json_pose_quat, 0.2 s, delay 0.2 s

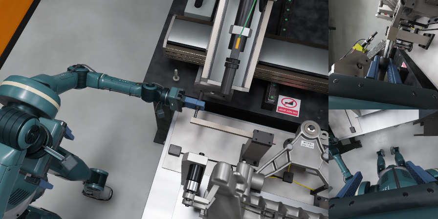R 286 36 1385, 0 0 -100, 0 -100 0, 110. L 551 435 1008, 100 -3 7, 7 0 -100, 20. Camera 607 -73 2095, -16 38 -91, 96 29 -4
{"right": {"position": [0.286, 0.036, 1.385], "rotation": [0.001, -1.000, 0.001, 0.000], "gripper": 0.110}, "left": {"position": [0.551, 0.435, 1.008], "rotation": [0.507, -0.475, 0.490, -0.525], "gripper": 0.020}}

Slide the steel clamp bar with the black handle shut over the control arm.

{"left": {"position": [0.621, 0.436, 1.008], "rotation": [0.506, -0.477, 0.489, -0.527], "gripper": 0.014}}
